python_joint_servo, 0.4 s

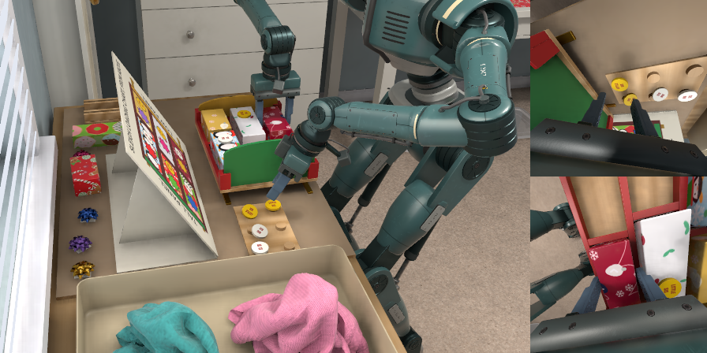R joints 88 29 -104 117 -99 78 6, 350 -70 78, 0 -1 -100, 99 -11 0, 61. L joints 81 59 -101 118 -119 53 32, 453 189 73, 36 -24 -90, 59 81 2, 45. Torso joints 357. Base. Camera 898 1141 817, -33 -76 -56, -92 38 4
right.servo_j([1.528, 0.499, -1.823, 2.045, -1.728, 1.353, 0.104])
right.gripper.move(0.061)
left.servo_j([1.410, 1.028, -1.770, 2.068, -2.072, 0.932, 0.559])
left.gripper.move(0.045)
torso.move(0.357)
base.move(0.000, 0.000, 0.000)

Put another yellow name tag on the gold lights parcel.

left.servo_j([1.365, 1.020, -1.778, 2.038, -2.105, 0.887, 0.560])
